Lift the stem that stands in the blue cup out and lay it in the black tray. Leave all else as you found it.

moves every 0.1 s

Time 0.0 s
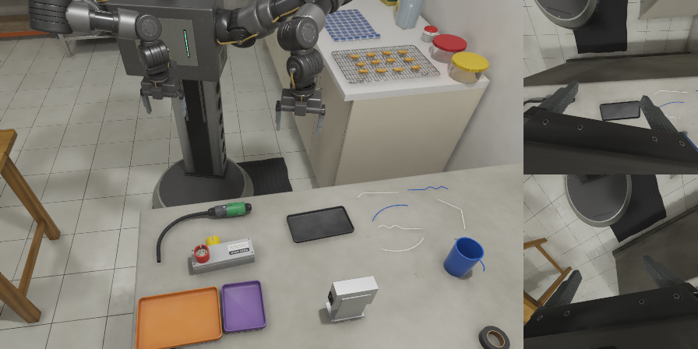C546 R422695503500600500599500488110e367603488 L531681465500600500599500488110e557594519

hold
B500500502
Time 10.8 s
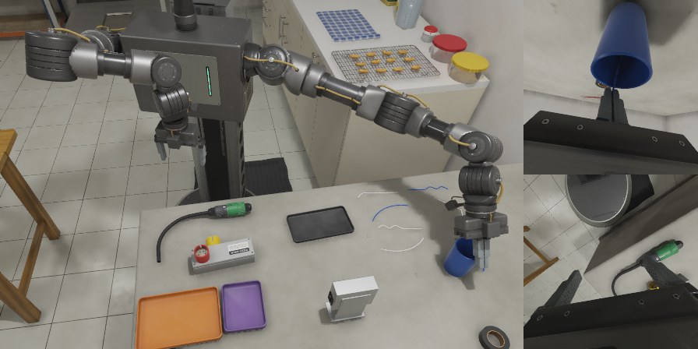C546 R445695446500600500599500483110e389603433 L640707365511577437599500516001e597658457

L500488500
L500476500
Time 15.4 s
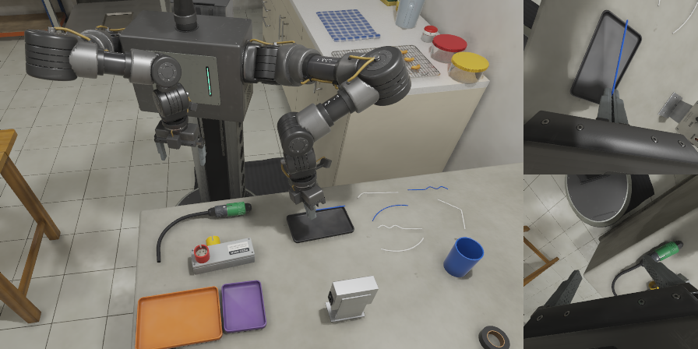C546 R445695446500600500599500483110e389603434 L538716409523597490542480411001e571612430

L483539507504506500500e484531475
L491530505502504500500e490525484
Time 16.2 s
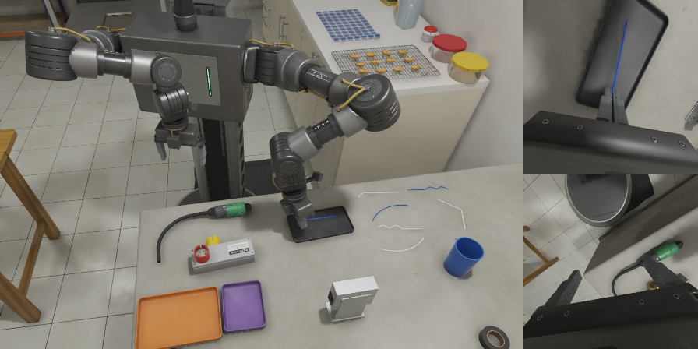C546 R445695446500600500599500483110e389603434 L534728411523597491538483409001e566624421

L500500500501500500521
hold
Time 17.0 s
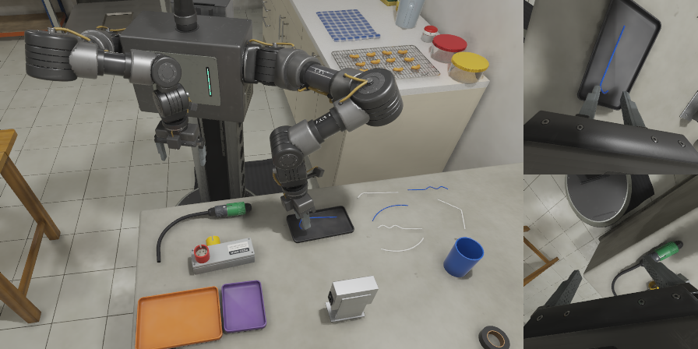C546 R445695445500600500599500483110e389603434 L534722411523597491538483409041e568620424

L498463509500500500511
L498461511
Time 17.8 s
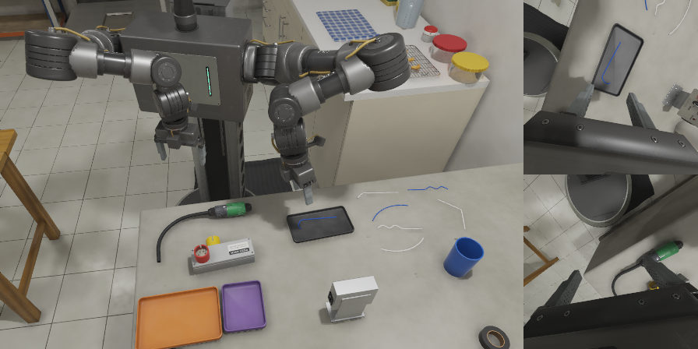C546 R445695446500600500599500483110e389603434 L533700417522597492538483409059e569605432

hold
hold
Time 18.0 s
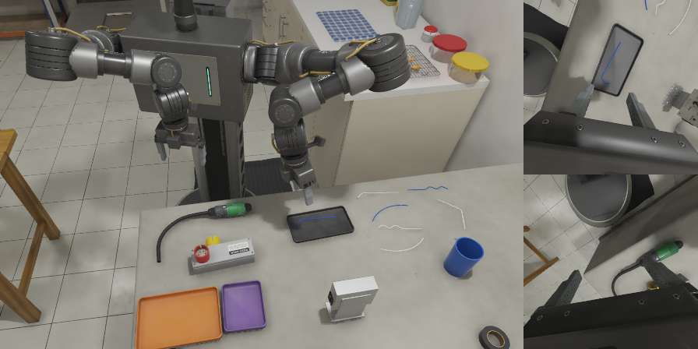C546 R445695446500600500599500483110e389603434 L533700417522597492538484409059e569605432

hold
hold
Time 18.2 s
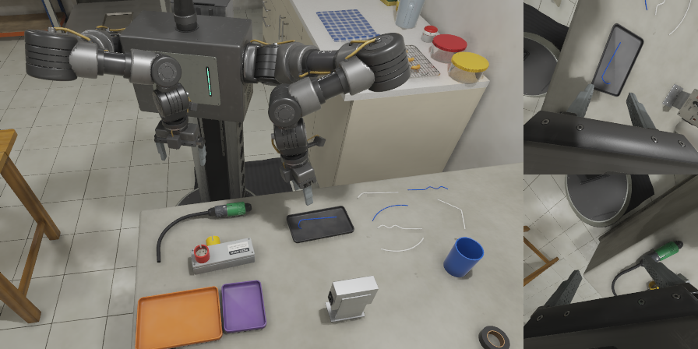C546 R445695446500600500599500483110e389603434 L533700417522597492538484409059e569605432

hold
hold
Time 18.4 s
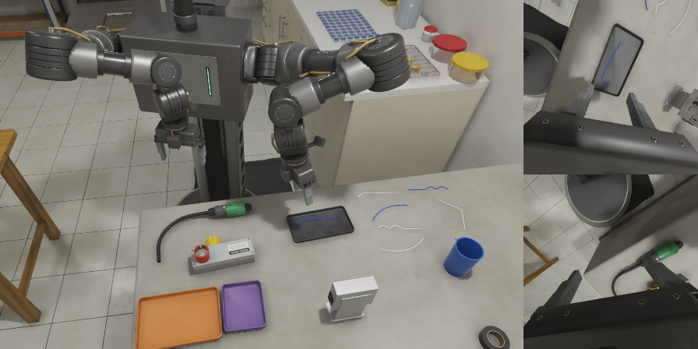C546 R445695446500600500599500483110e389603434 L533700417522597492538484409059e569605432

hold
hold
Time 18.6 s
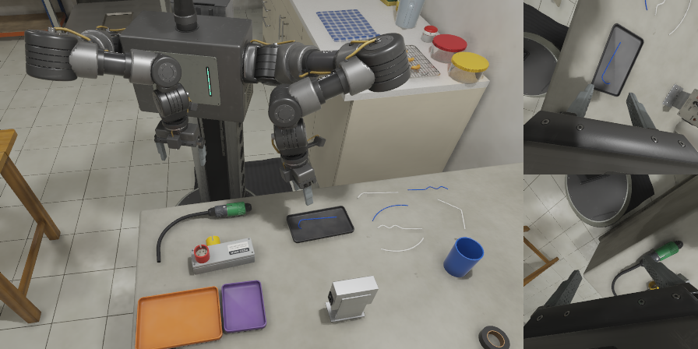C546 R445695446500600500599500483110e389603434 L533700417522597492538484409059e569605432

done
